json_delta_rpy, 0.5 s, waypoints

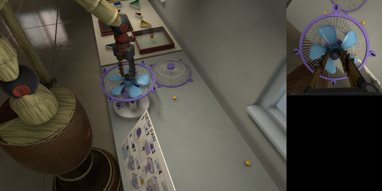R 389 257 1014, 0 0 -100, 94 -35 0, 44. Base. Camera 569 -473 1684, -9 66 -75, 100 9 -5

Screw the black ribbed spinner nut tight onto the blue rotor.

{"arm": {"position": {"x": -0.2, "y": 0.3, "z": -0.1}, "rotation": {"roll": -0.1, "pitch": 0.1, "yaw": 62.4}}}
